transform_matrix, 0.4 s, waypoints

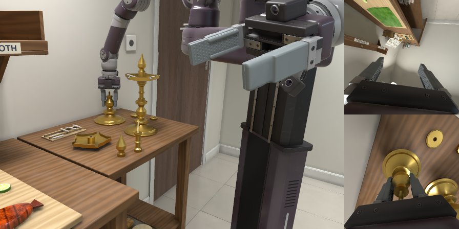R 332 -545 84, 1 0 -100, -97 23 -1, 43. L 294 428 376, 94 13 -31, -18 98 -13, 94. Base. Camera 447 713 403, -31 -91 -28, -95 30 5
right matrix: -0.226 -0.974 0.010 0.332 -0.974 0.226 -0.003 -0.545 0.001 -0.010 -1.000 0.084; gripper: 0.043
left matrix: -0.286 -0.176 0.942 0.294 -0.172 0.976 0.130 0.428 -0.943 -0.125 -0.309 0.376; gripper: 0.094
base: 0.000 0.000 0.000

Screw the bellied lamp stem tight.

right matrix: -0.548 -0.836 0.008 0.332 -0.836 0.548 -0.005 -0.546 0.000 -0.009 -1.000 0.085; gripper: 0.033
left matrix: -0.285 -0.176 0.942 0.294 -0.174 0.976 0.130 0.428 -0.942 -0.127 -0.309 0.376
